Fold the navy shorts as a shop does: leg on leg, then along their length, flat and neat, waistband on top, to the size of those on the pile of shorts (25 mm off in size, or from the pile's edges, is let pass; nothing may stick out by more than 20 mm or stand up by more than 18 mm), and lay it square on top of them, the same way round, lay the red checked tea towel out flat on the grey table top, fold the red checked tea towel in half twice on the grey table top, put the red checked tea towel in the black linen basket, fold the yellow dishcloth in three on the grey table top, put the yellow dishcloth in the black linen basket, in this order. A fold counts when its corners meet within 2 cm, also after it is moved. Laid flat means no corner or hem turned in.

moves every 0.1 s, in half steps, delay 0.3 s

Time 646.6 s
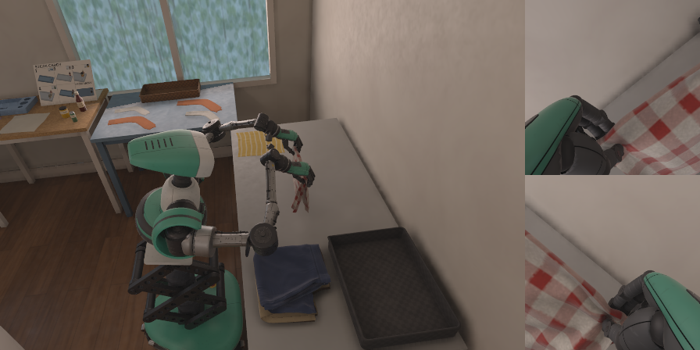C538 R532743538521598504596479519000t516545622i520560625m504560625r487556622l473557609e488731452 L525740591521598501403521494000t518455621i521440625m504441625r487444622l472443609e426732635

R567500506502500494500e500494517 L569500507502500494500
R567500508502500494500 L569500507500500493500
R569500507502500494500 L567500508
R569502507502500494500 L567502508501500496500
R569502507502500494500 L567500508502500494500e539494469
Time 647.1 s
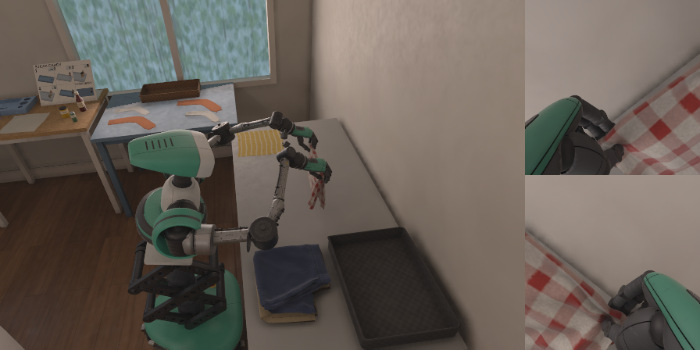C538 R552742541526597505595474519000t516545622i520560625m504560625r487556622l473557609e488729458 L545739594526596501404526495000t518455621i521440625m504441625r487444622l472443609e441733628

R559502507 L557500506e531492473
R543500506501502496500 L543500506501498496500
R525500503 L525498503
L507498500500500497500
L500498500
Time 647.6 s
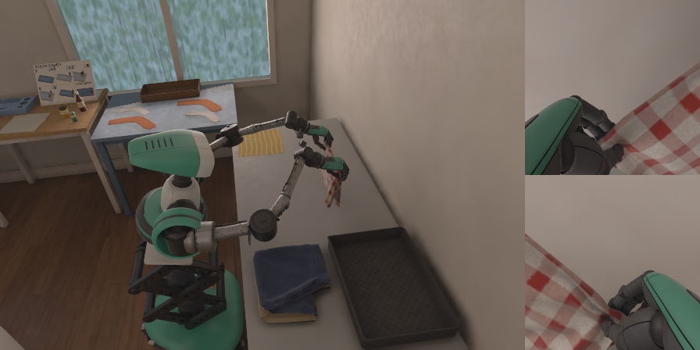C538 R569743543529596505594471518000t516545622i520560625m504560625r487556622l473557609e487728467 L562740596529596502405529495000t518455621i521440625m504441625r487444622l472443609e451732620

hold
hold
hold
hold
hold
